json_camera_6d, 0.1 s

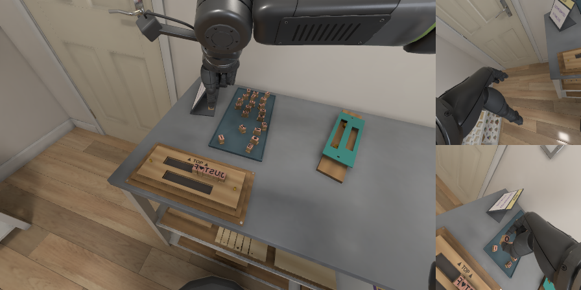R -15 -112 418, -5 65 75, 1 -76 66, 6, tips 15 32 124, 15 62 125, 7 45 63, -10 42 56, -22 42 51. L -387 -13 158, -5 66 75, 20 74 -64, 96, tips 15 12 123, 21 -106 124, 4 -106 125, -13 -107 122, -28 -104 102. Base. Head -12 35. Camera 406, 5 -66 -75
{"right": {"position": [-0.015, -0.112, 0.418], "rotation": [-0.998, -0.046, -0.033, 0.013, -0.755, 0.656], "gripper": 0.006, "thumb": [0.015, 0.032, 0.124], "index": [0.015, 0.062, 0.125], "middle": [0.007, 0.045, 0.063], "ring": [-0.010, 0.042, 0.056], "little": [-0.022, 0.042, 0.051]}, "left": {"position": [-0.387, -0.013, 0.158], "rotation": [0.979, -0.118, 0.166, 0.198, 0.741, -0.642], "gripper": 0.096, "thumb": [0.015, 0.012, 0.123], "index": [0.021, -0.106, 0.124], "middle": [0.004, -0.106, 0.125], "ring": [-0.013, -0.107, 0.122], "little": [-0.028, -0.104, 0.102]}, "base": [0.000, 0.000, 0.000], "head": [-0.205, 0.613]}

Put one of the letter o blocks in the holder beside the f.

{"right": {"position": [-0.044, -0.061, 0.388], "rotation": [-0.982, -0.172, 0.081, 0.182, -0.732, 0.656], "gripper": 0.000, "thumb": [0.016, 0.044, 0.121], "index": [0.017, 0.049, 0.121], "middle": [0.007, 0.045, 0.062], "ring": [-0.010, 0.042, 0.056], "little": [-0.021, 0.041, 0.051]}, "left": {"position": [-0.387, -0.013, 0.158], "rotation": [0.979, -0.118, 0.166, 0.198, 0.741, -0.642], "gripper": 0.096, "thumb": [0.015, 0.012, 0.123], "index": [0.021, -0.106, 0.124], "middle": [0.004, -0.106, 0.125], "ring": [-0.013, -0.107, 0.122], "little": [-0.028, -0.104, 0.102]}, "base": [0.000, 0.000, 0.000], "head": [-0.202, 0.611]}
